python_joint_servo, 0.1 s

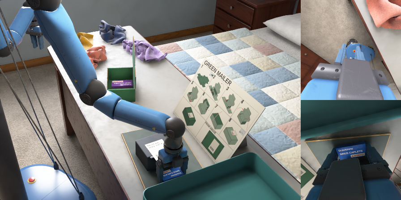R joints 77 18 67 0 -85 43, 183 -666 25, 0 0 -100, -87 50 0, 87. L joints 24 9 102 0 -111 -9, 447 379 148, 0 0 -100, 26 -97 0, 30. Torso joints 690. Base. Camera -639 -1158 1022, 67 48 -57, 59 -81 1
right.servo_j([1.344, 0.315, 1.175, -0.005, -1.488, 0.746])
right.gripper.move(0.087)
left.servo_j([0.422, 0.155, 1.782, 0.004, -1.940, -0.163])
left.gripper.move(0.030)
torso.move(0.690)
base.move(0.000, 0.000, 0.000)

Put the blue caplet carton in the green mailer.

right.gripper.move(0.082)
